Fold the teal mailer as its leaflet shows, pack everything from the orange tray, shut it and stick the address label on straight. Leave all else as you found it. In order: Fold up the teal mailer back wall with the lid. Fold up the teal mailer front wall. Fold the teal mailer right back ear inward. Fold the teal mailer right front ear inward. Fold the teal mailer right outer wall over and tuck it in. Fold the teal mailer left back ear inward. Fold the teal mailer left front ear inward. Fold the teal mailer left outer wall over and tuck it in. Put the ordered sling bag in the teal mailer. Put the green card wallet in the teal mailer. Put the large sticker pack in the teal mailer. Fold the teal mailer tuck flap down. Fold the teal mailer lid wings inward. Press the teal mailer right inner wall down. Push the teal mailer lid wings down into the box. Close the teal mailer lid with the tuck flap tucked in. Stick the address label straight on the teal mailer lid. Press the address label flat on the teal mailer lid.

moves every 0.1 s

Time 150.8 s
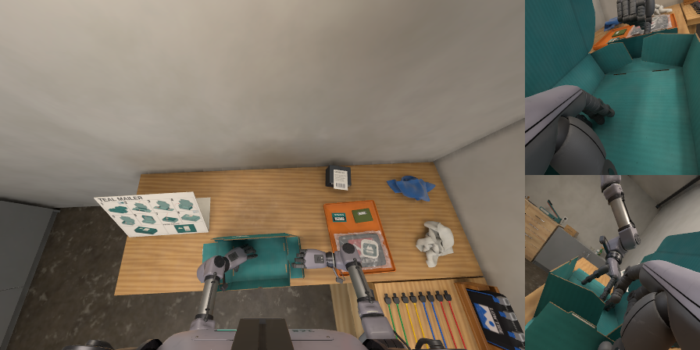C568 R544728231445583500417445501030t516515609i524577609m505544574r489540566l473538560e582644180 L481743229524595480423507436096t515513623i526395624m505394625r484391621l460398603e455643169 E500569

R528502502500500489500 Lr501507502
R526507502500500487500 Lt494488503
R527503501500500489500t500501500 Lt494487503r501507502
R528498501t500501499 Lr501508502
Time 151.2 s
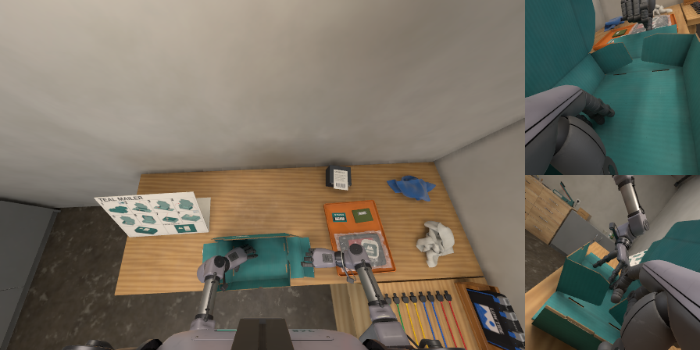C568 R557730232459591500409459501030t516515609i524577609m505544574r489540566l473538560e589641178 L481743229525595481423507436096t516513623i526395624m505394625r484391621l460398603e455643169 E500569

R522501501500500503500 Lr501508503
R512507501500500510500t500501499 Lt493487503r501509503
R506508501500500512500
R504505500500500509500 Lt493487503
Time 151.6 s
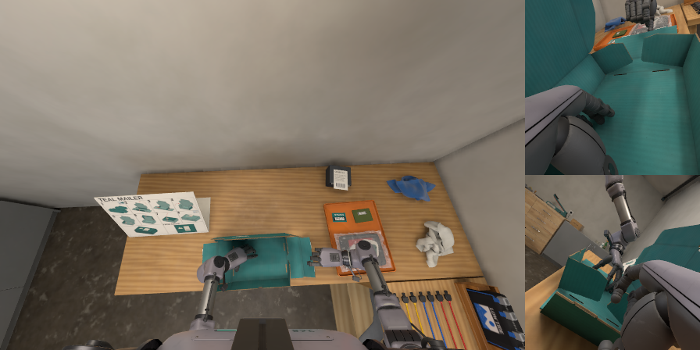C568 R562732232447585500415447501029t516516608i524577609m505544574r489540566l473538560e593642186 L481743229525595481423508436096t516513623i526395624m505394625r484392621l460398603e455643169 E500569

R501503500 Lt493486503r501510503
R500501500500500501500
Lr501511503
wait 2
Rt499499504i500503506m500500505r500500501 Lr501512502
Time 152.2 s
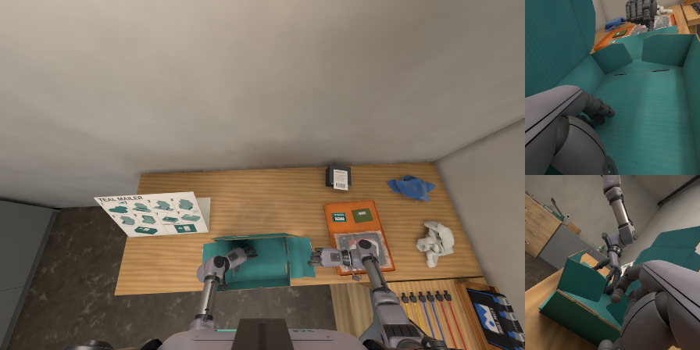C568 R562732232446584500416446501029t516516608i524577610m505544574r489540566l473538560e593642188 L481743229525595481423508436096t516513623i526395624m505394625r484392621l460398603e455643169 E500569

Rt499492512i501512514m500503521r500498513l500498505
Rt499481515i502522514m500524542r500507537l500501526 Lt492486503
Rt500475510i502520508m500554543r497544552l496525546 Lr501512503
Ri501514501m500551526r495561539l489555539 Lr501513503
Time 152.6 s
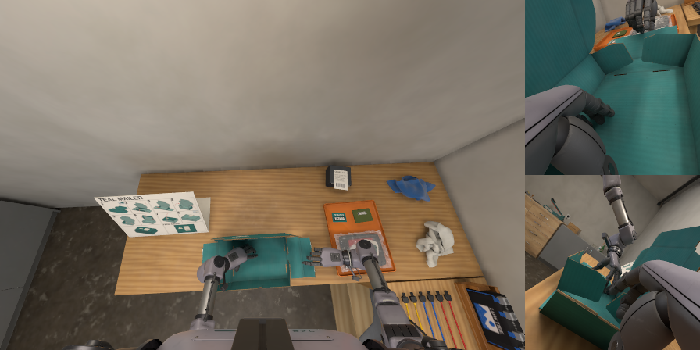C568 R562732232446584500416446501083t515494624i526602625m505581624r488565618l471550601e593642188 L481743229525595481423508436096t515514622i526395624m505394625r484392621l460398603e455643169 E500569

Rm500535507r496549515l488557515
Rt500497499m500516499r498522500
Rm500508499r499512498l497515494 Lr501514503
Rt500499500l498508496
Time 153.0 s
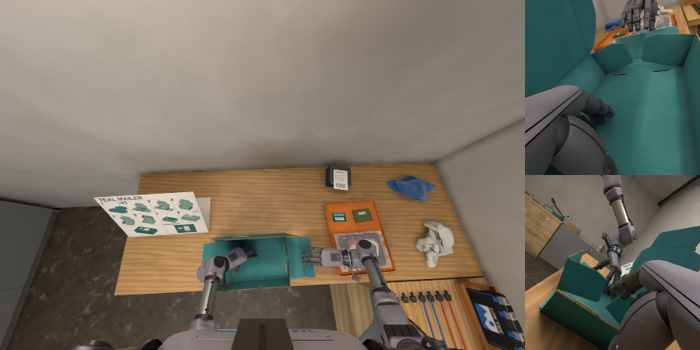C568 R562732232446584500416446501096t515489623i526604625m505606625r484604622l461599605e593642188 L481743229525595481423508436096t515514622i526395624m505394625r484392621l460398603e455643169 E500569

Rt500499500 Lr501514504
R498501499
R491502498 Lr501515504
R482504498 Lt491485503
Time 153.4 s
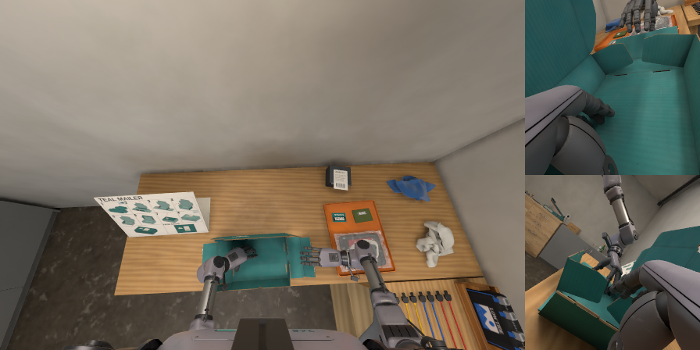C568 R559733232446584500416446501096t515488623i526604625m505606625r484606622l460602603e592643188 L481743229525595482423508436096t515514622i526395624m505394625r484393622l460398603e455643169 E500569

R475507497
R473509497500501500500
R476509497 Lr501515503
R480508498
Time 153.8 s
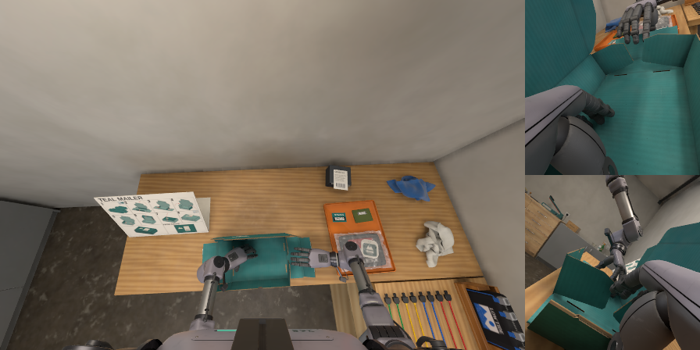C568 R549736231446584501416446501096t515488623i526604625m505606625r484606622l460602603e584645187 L481743229525595481423508436096t515514622i526395624m505394625r484393622l460398603e455643169 E500569

R484504499 Lt491484503
R485502499 Lr501515503
R485502498 Lt491483503r501515503
R486502499t501503501
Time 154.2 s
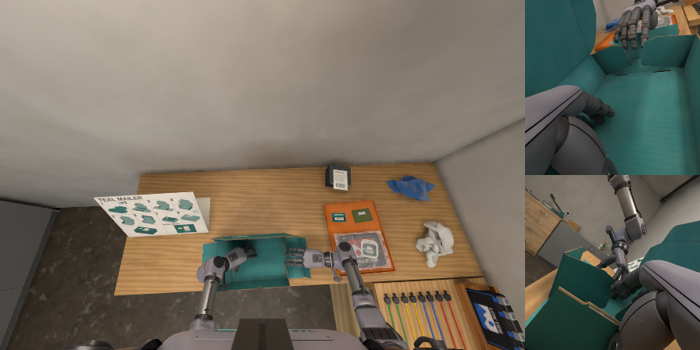C568 R543737231447585501415447501096t514485622i526604625m505606625r484606622l460602603e580646185 L481743229525595482424508436096t515515622i526395624m505394625r484393622l460398603e455643169 E500569

R491502499 Lt491482503
Rt501506502 Lt491481503
Rt501506502
R497501499500500503500t501506502 Lt491480504
R497496499500500504500t501506502 Lr501516502
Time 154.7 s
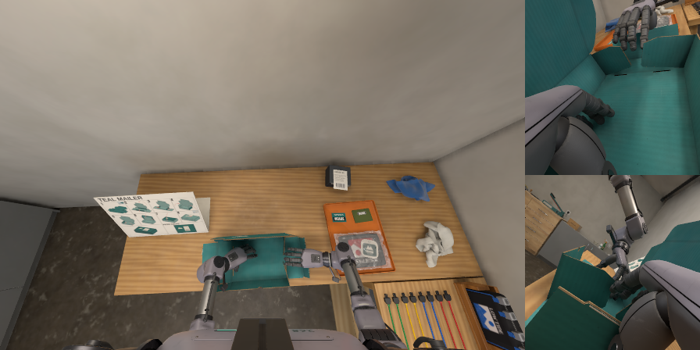C568 R542737231447585501415447501096t515486622i526604625m505606625r484606622l460602603e579646185 L481743229525595482423508436096t515515622i526395624m505394625r484393622l460398603e455643169 E500569

R498490499500500505500 Lt491479504
R499487499500500506500t502507502
R498486499500500506500 Lt491479504
R497485499500500506500t502508502 Lr501514503
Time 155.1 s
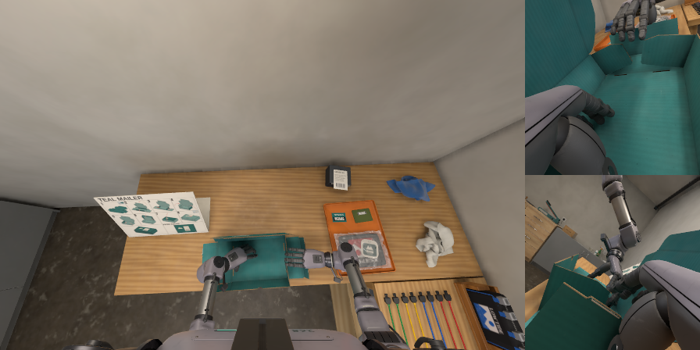C568 R542732230441581501419441501096t515486622i526604625m505606625r484606622l460602603e581645183 L481743229525595482423508436096t515514622i526395624m505394625r484395621l460398603e455643169 E500569

R496483499500500507500t502508503 Lt492478504
R493480499500500508500t502509503
R491479499500500509500
R488480499500500508500
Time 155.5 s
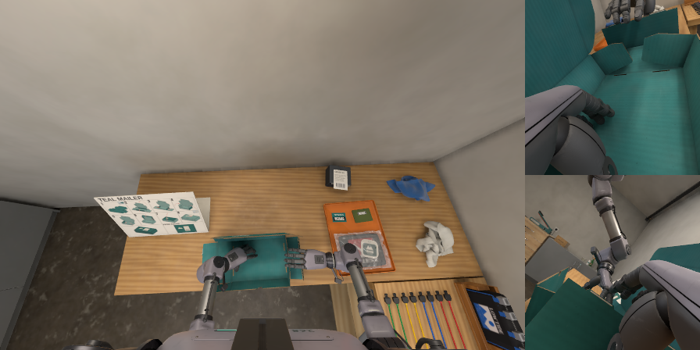C568 R540723230434575501425434501096t515487623i526604625m505606625r484606622l460602603e583644181 L481743229525595481423508436096t515513623i526395624m505394625r484394621l460398603e455643169 E500569

R490485499500500506500t501509502 Lr501514504
R501497499499500502500t501508502
R513509500499500499500
R519523501500500500500t501503501 Lt491480503
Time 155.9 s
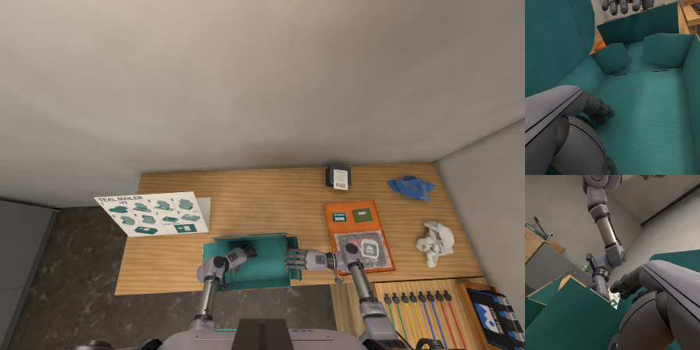C568 R540722230432573500427432501096t516493624i526604625m505606625r484606622l460602603e584643181 L481743229525595482423508436096t515512623i526395624m505394625r484394622l460398603e455643169 E500569

R517530501500500503500t501501500
R505526501500500505500
R492517500500500507500t500501499 Lt491480503
R484503499500500507500t500501500 Lr501513502
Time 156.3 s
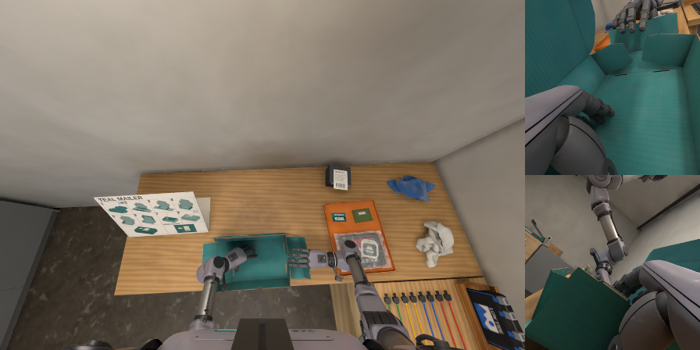C568 R543732230427568501432427501096t516492624i526604625m505606625r484606622l460602603e581648196 L481743229525595482423508436096t515513623i526395624m505394625r484394622l460398603e455643169 E500569

R483490499500500507500 Lt492480503
R485482497500500508500t500502500
R487478499500500509500
R486480499500500510500
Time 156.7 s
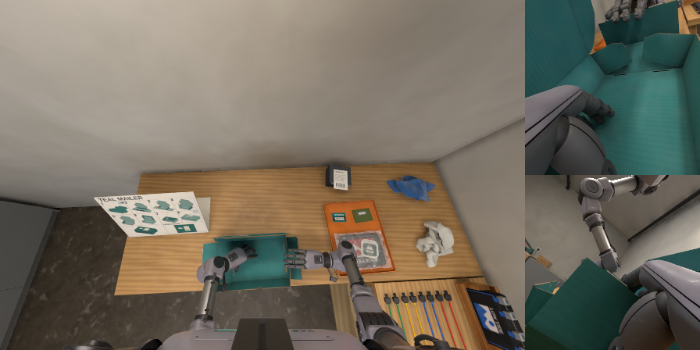C568 R536725230420559501441420501096t516490623i526604625m505606625r484606622l460602603e580648193 L481743229525595481423507436096t515513623i526395624m505394625r484394622l460398603e455643169 E500569

R486484499500500510500t500503501
R486489499500500510500
R488493499500500508500 L500511497
R492497500500500505500
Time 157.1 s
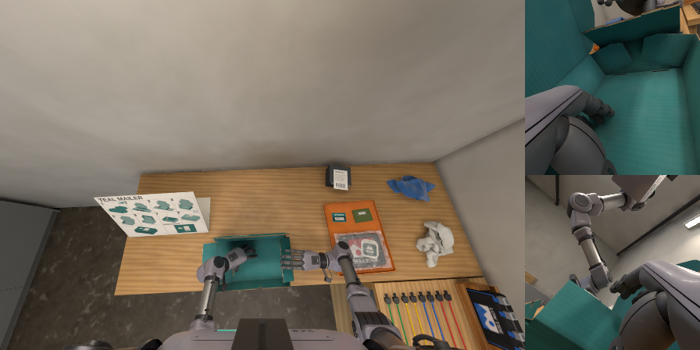C568 R530719229412548501452412501096t515488622i526604625m505606625r484606622l460602603e577649194 L481743229525595481423507436096t515513623i526395624m505394625r484394622l460398603e455643169 E500569

hold
hold
Lt492479504
Rt500504501 Lt492480504
